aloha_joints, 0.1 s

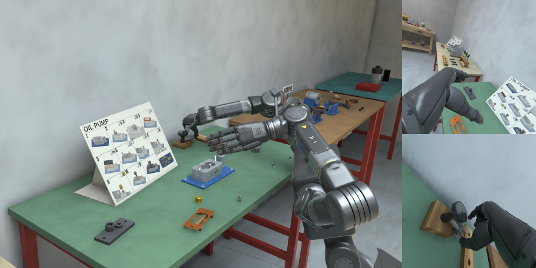R joints -30 141 47 84 61 -78 68, 694 -411 58, 5 -50 -86, 84 -45 31, 33, tips 15 14 124, 15 80 126, 6 44 75, -10 41 66, -22 39 59. L joints 46 121 40 130 90 -85 131, 408 299 309, 83 -28 -49, -40 -90 -16, 96, tips 15 12 123, 21 -106 124, 4 -106 125, -13 -107 122, -28 -104 102. Torso joints 78. Base. Camera 205 1412 714, 22 -92 -33, -97 -25 5
[0.800, 2.114, 0.697, 2.262, 1.579, -1.484, 2.291, 1.00, 0.015, 0.012, 0.123, 0.021, -0.106, 0.124, 0.004, -0.106, 0.125, -0.013, -0.107, 0.122, -0.028, -0.104, 0.102, -0.521, 2.466, 0.823, 1.468, 1.062, -1.362, 1.180, 0.34, 0.015, 0.014, 0.124, 0.015, 0.080, 0.126, 0.006, 0.044, 0.075, -0.010, 0.041, 0.066, -0.022, 0.039, 0.059, 0.078, 0.000, 0.000, 0.000]

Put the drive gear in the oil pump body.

[0.799, 2.114, 0.696, 2.262, 1.578, -1.483, 2.291, 1.00, 0.015, 0.012, 0.123, 0.021, -0.106, 0.124, 0.004, -0.106, 0.125, -0.013, -0.107, 0.122, -0.028, -0.104, 0.102, -0.524, 2.462, 0.819, 1.474, 1.058, -1.359, 1.187, 0.34, 0.015, 0.013, 0.124, 0.015, 0.080, 0.126, 0.006, 0.044, 0.075, -0.010, 0.041, 0.066, -0.021, 0.039, 0.059, 0.078, 0.000, 0.000, 0.000]
